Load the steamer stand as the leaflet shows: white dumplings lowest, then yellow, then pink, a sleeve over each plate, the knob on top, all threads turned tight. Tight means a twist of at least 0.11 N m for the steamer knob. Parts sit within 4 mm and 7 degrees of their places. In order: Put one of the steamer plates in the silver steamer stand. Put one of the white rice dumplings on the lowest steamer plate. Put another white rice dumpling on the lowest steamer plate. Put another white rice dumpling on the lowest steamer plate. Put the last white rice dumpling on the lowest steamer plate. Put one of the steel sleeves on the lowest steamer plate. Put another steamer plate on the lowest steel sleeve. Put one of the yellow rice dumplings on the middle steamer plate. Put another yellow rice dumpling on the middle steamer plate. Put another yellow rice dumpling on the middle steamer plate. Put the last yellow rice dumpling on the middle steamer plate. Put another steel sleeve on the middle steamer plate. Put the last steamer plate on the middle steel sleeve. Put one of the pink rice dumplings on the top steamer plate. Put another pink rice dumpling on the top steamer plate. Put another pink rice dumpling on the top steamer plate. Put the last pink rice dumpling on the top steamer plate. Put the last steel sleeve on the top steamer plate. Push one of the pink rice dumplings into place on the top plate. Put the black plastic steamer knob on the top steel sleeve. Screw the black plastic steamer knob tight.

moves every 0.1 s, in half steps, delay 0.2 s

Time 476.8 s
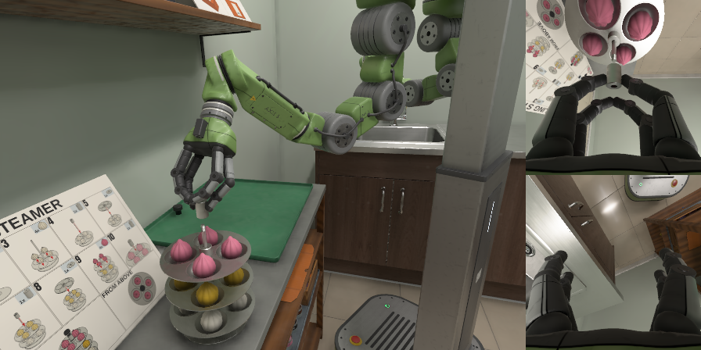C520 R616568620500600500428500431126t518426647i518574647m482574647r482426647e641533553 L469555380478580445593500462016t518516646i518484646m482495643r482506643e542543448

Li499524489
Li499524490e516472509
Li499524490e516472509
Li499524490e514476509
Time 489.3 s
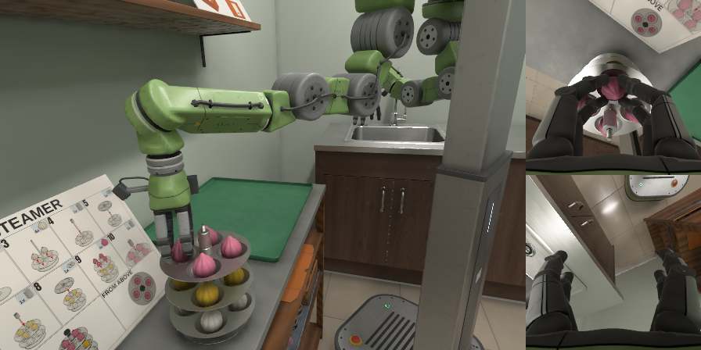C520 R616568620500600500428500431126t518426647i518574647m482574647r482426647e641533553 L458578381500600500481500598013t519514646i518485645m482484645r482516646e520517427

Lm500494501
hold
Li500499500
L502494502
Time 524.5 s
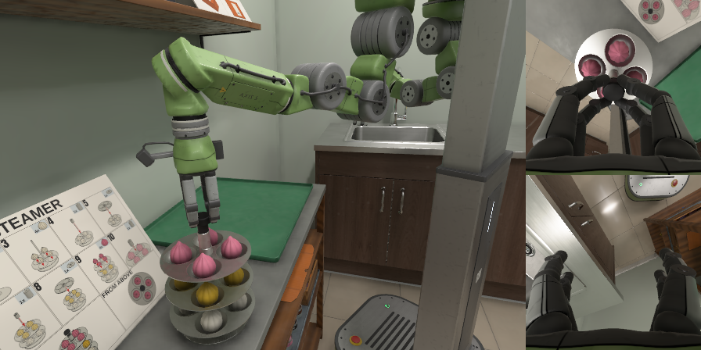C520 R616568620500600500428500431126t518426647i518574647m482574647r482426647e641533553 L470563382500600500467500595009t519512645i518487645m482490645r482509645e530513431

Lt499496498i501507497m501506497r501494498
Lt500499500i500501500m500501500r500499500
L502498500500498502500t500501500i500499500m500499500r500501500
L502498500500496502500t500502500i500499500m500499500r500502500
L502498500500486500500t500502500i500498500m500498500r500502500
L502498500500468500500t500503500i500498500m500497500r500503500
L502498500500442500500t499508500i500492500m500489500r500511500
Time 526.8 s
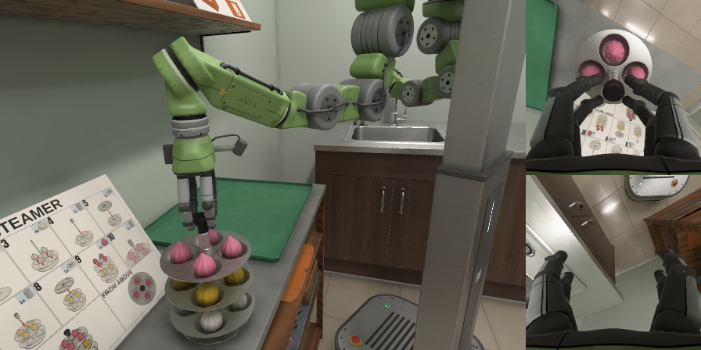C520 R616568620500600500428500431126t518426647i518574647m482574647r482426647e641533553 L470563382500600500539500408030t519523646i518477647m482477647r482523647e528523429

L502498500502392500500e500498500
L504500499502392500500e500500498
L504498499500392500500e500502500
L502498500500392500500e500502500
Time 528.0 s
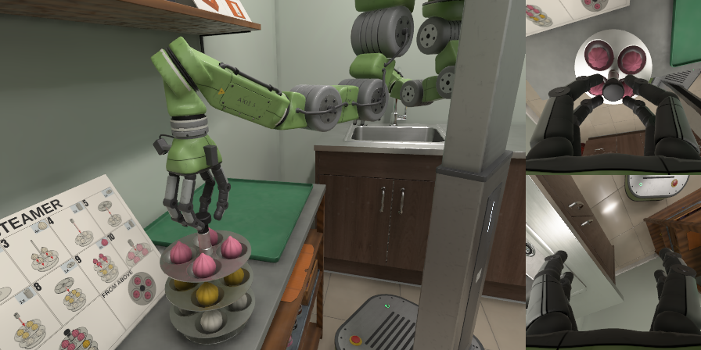C520 R616568620500600500428500431126t518426647i518574647m482574647r482426647e641533553 L470563382499600500533500594030t519523646i518477647m482477647r482523647e527525428

L504498499500480500500
hold
hold
L502498502
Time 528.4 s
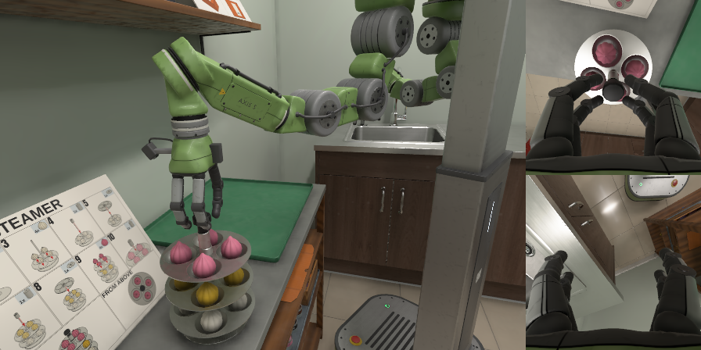C520 R616568620500600500428500431126t518426647i518574647m482574647r482426647e641533553 L470563382499600500519500598030t519523646i518477647m482477647r482523647e527526428

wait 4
Lt500496500i500505500m500505500r500495500
hold
L502498502t500496500i500506500m500505500r500494500
Lt500496500i500506500m500505500r500494500
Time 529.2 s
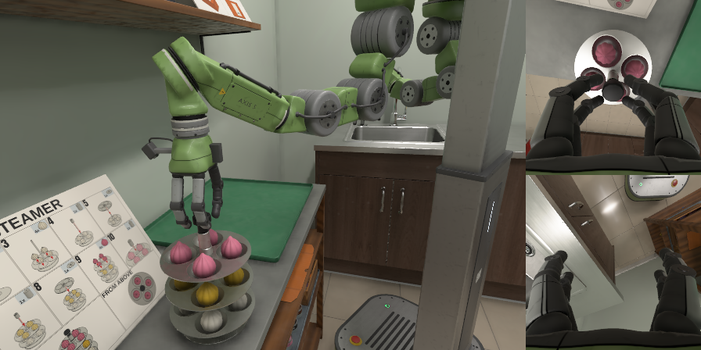C520 R616568620500600500428500431126t518426647i518574647m482574647r482426647e641533553 L470563383499600500519500598023t519519646i518481647m482481647r482519647e527526428

Lt500496500i500506500m500505500r500494500
Lt500496500i500506500m500505500r500494500
Lt500496501i500502500m500501500r500495500
Lt500496500i500500499r500499499
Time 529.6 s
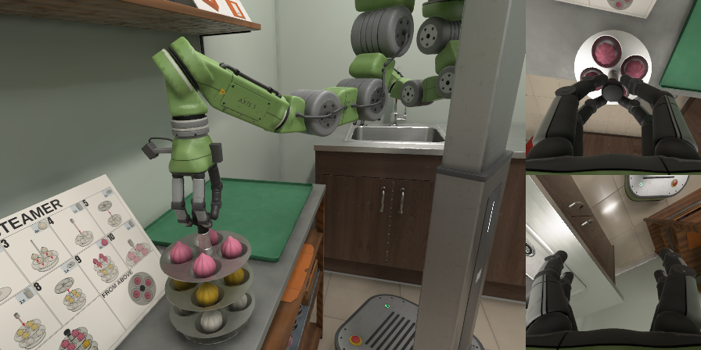C520 R616568620500600500428500431126t518426647i518574647m482574647r482426647e641533553 L470563383499600500519500598014t519515646i518485647m482484647r482514647e527526428

L504500501t500499500i500503499m500503499r500496499
Lt500495497i500513495m500512495r500487495
Lt500489495i500522491m500521491r500479491
Lt500490495i500520491m500519492r500481491
L502498502500514500500t500490495i500521490m500520491r500480490
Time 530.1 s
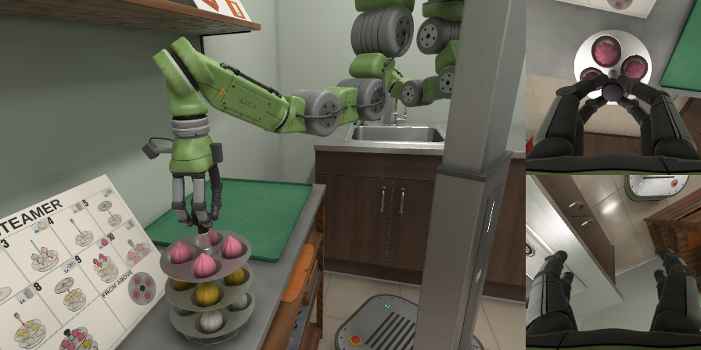C520 R616568620500600500428500431126t518426647i518574647m482574647r482426647e641533553 L470563383499600500519500598009t519512646i518487647m482485646r482512647e527526428

L502498502500540500500t499491496i500518492m500517493r500481492
L502496502500568500500
L502498502500590500500
L502498502500604500500i500519491m500518492r500480491
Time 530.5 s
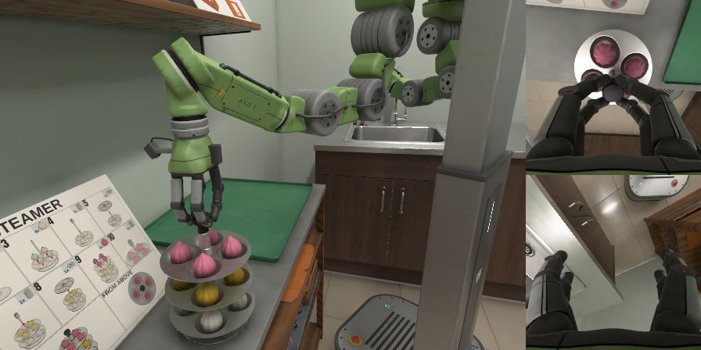C520 R616568620500600500428500431126t518426647i518574647m482574647r482426647e641533553 L470563382500600500539500592005t519510645i518489646m482488646r482511647e527525429

L502498502500608500500t500489495i500521490m500521491r500478489
L502498502500606502500t500488494i500524488m500523489r500476487
L502498502500606502500t499487494i500525488m500524489r500474487
L502498502500606500500t499487494m500523488
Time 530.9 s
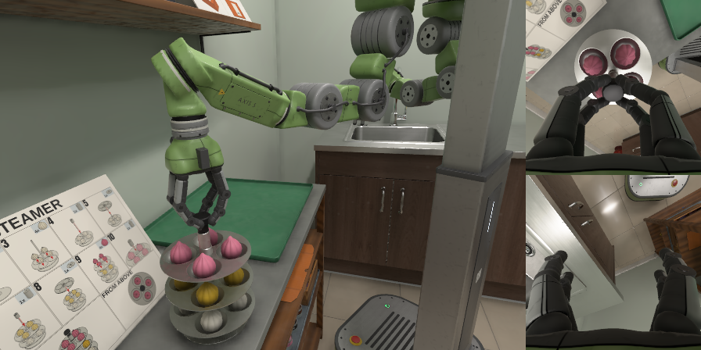C520 R616568620500600500428500431126t518426647i518574647m482574647r482426647e641533553 L470563382500600500596500528004t519509645i518489646m482488646r482511647e528521429

L502498502500608500500m500523488
L502498502500608500500
L504498501498606500500
Re500502500 L502498502500606502500e505476505
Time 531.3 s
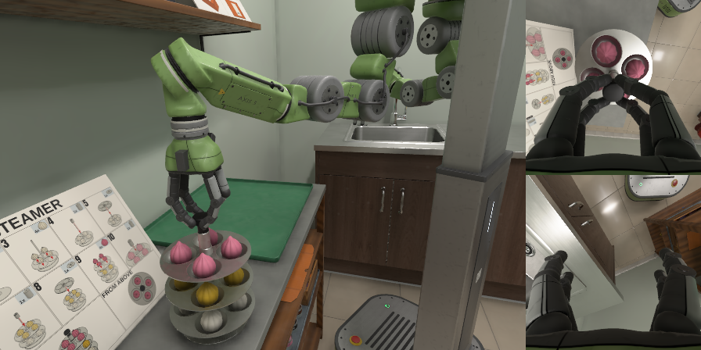C520 R616568620500600500428500431126t518426647i518574647m482574647r482426647e641533553 L470563382500600500591500458003t519509645i518490646m482489646r482511647e529517430

L502498502500606500500e502484502
L502498502500608500500
L502498502500608500500e500500500
L502498502500608502500e500506500
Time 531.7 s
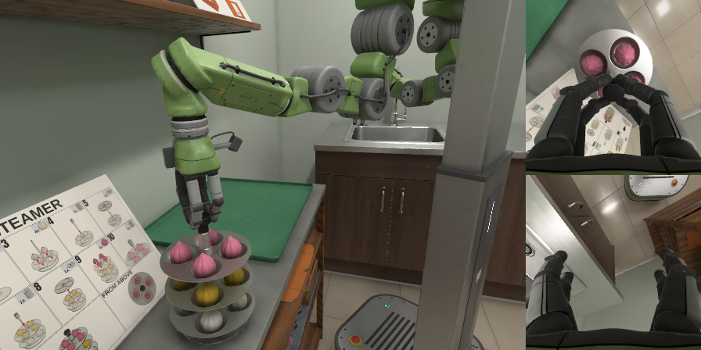C520 R616568620500600500428500431126t518426647i518574647m482574647r482426647e641533553 L470563382500600500533500406003t519509645i518490646m482489646r482512647e529514430

L502498502500606502500
L502498502500606500500e500498500
L502498502498606500500e498506500
L502498502498606500500
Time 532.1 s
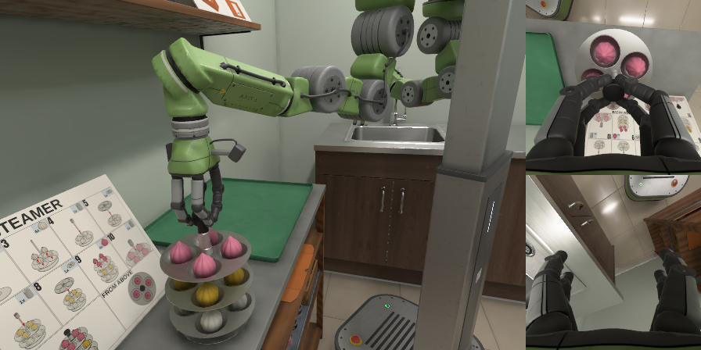C520 R616568620500600500428500431126t518426647i518574647m482574647r482426647e641534553 L470563382500600500453500412003t519509645i518490646m482489646r482512647e529514430

Re500498500 L502498502500606500500e500502500
L502498502500608500500
L502498502500608500500e500502500
L503498504500606500500e500506498
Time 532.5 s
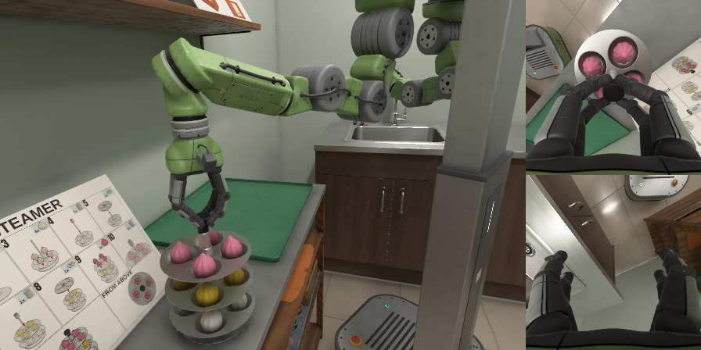C520 R616568620500600500428500431126t518426647i518574647m482574647r482426647e641533553 L470563382500600500404500473003t519509645i518490646m482489646r482511647e530514430

L503498504500606502500e500502500
L503498504500608500500e500496500
L503498504500608500500e498500498
L503498504500594500500
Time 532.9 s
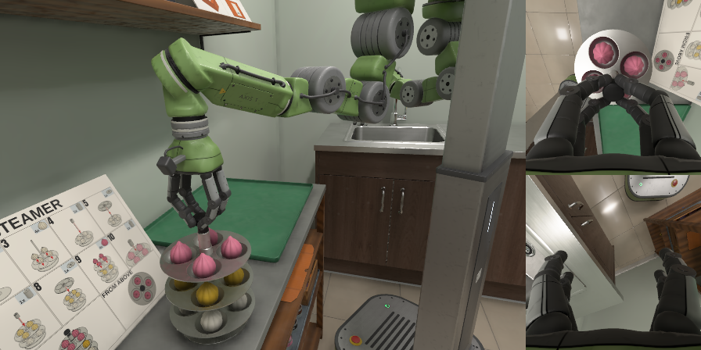C520 R616568620500600500428500431126t518426647i518574647m482574647r482426647e641533553 L470563382499600500414500552003t519509645i518490646m482489646r482511647e530514430

L503498504500572500500
L503498504500546500500
L503498504500520502500
hold
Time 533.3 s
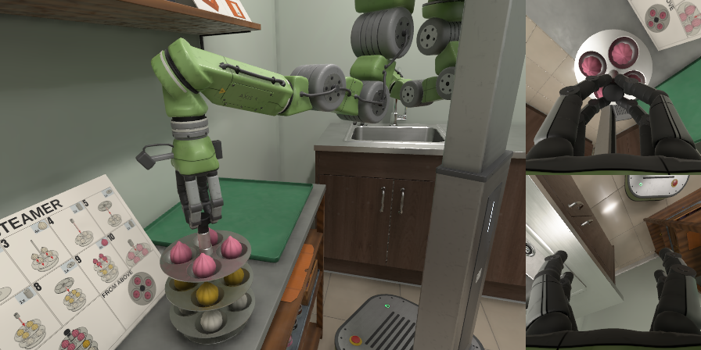C520 R616568620500600500428500431126t518426647i518574647m482574647r482426647e641534553 L470563382500600500464500593003t519509645i518490646m482489646r482511647e530512431

hold
L502492502500500500500
hold
hold
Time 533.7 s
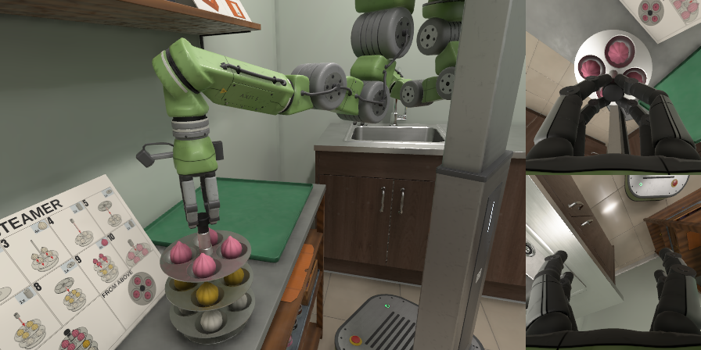C520 R616568620500600500428500431126t518426647i518574647m482574647r482426647e641534553 L470563382500600500467500595003t519509645i518490646m482489646r482511647e530512431

hold
L502496502500498500500m500522489r500475487
L503498504500496500500t499492496i500518491m500517492r500481491
L503498504500494500500t499503500i500503497m500503498r500496497
L503498504500490500500t499512501i500490499m500491500r500509499
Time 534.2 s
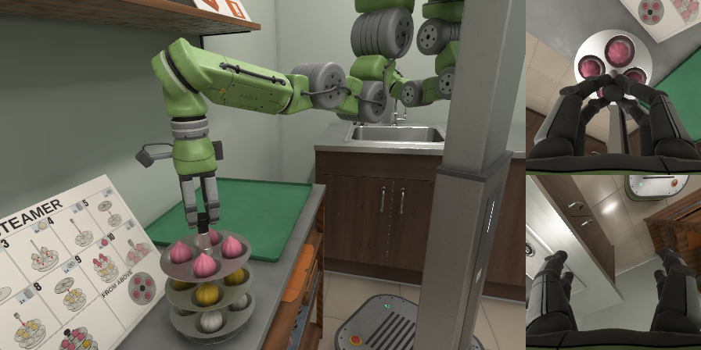C520 R616568620500600500428500431126t518426647i518574647m482574647r482426647e641533553 L470563382500600500467500594003t519509645i518490647m482489646r482511647e530512431

L502498502500476500500t499513502i500488500m500489501r500512500
L504498501500456500500t499513502i500488501m500488501r500512501
L504498501500428500500t500506501i500491501r500507501
L504498499500404500500t500501500i500497500m500498500r500502500
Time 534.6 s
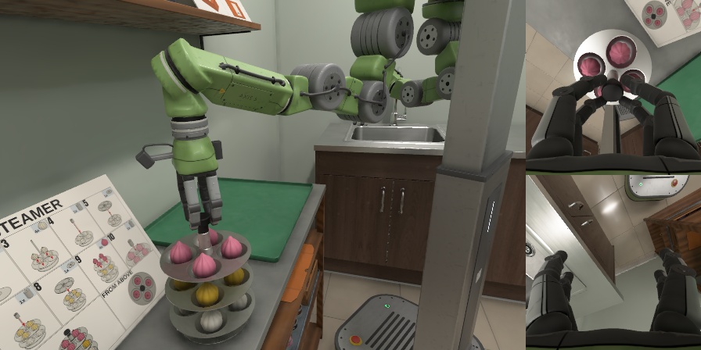C520 R616568620500600500428500431126t518426647i518574647m482574647r482426647e641534553 L470563383500600500444500583029t518523647i518478646m482478647r482522647e530514431

L502498498500396500500i500501500
L502498500500396500500i500502500
L502498500500396500500
L502498500500394498500m500501500
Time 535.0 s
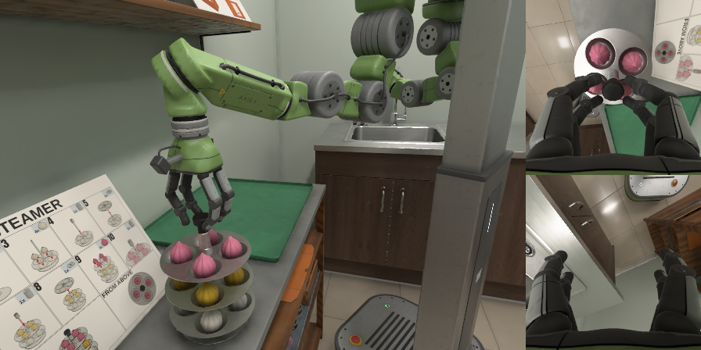C520 R616568620500600500428500431126t518426647i518574647m482574647r482426647e641533553 L470563383500600500402500519030t518523647i518477647m482477647r482523647e529518430

L504498501500394498500
L504498501498394500500
L502498500498394500500e498510500
L502498500500396500500
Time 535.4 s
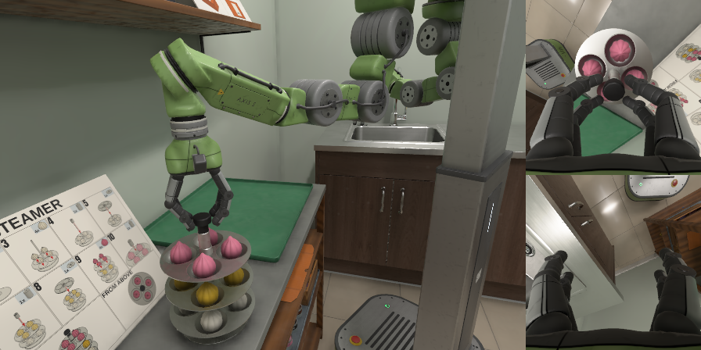C520 R616568620500600500428500431126t518426647i518574647m482574647r482426647e641533553 L470563383501600499413500450030t518523647i518478647m482477647r482523647e528522429

L504498499500396500500e497500496
L502498500500394500500e500496498
L502498502500394500500e500496500
L502498502500396500500e500500500
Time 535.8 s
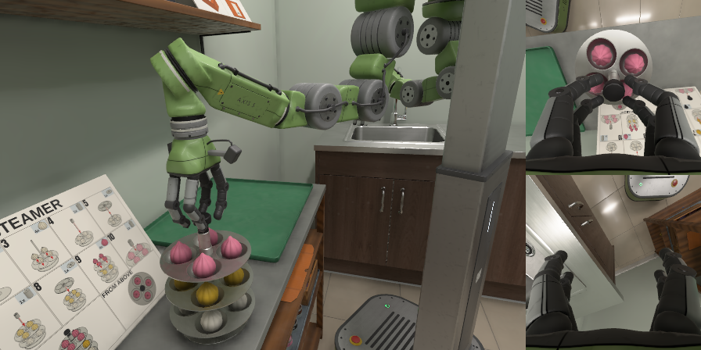C520 R616568620500600500428500431126t518426647i518574647m482574647r482426647e641533553 L470563383501600500476500403030t518523647i518478647m482477647r482523647e527522429

L504498499500394500500e500500500
L504498499500394500500e500500498
L502498500500396500500e500500500
L502498500500394500500e500500502
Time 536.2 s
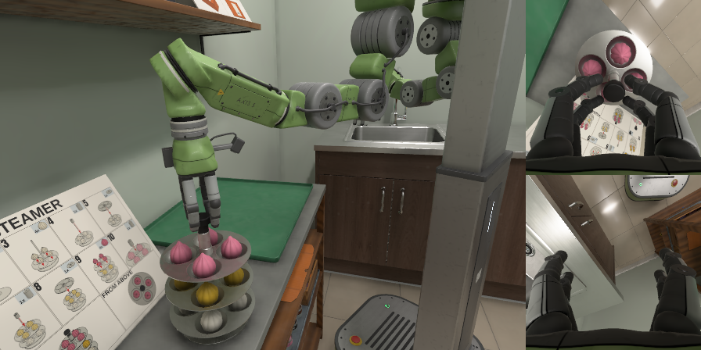C520 R616568620500600500428500431126t518426647i518574647m482574647r482426647e641533553 L470563383501600500553500415030t518523647i518478647m482478647r482523647e527522429

L502498500498394500500e500500502
L504498499498394500500e500502500
L504498501500394500500e500502500
L504498501500396500500e500500502
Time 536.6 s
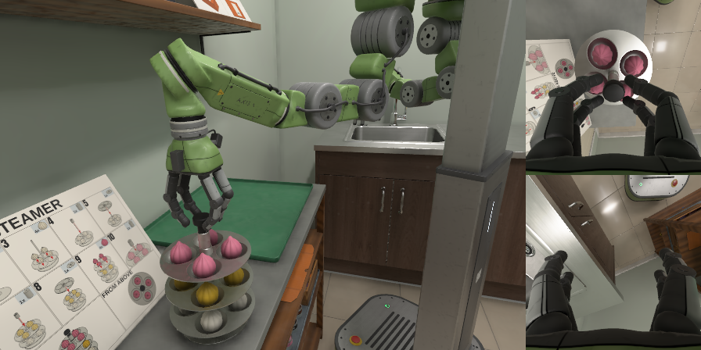C520 R616568620500600500428500431126t518426647i518574647m482574647r482426647e641533553 L470563383501600500598499480030t518523647i518478647m482478647r482523647e527522429

L502498500500396500500e500498502
L502498500500398500500e500500500
L504498499500416500500
L504498499498440500500e500504498
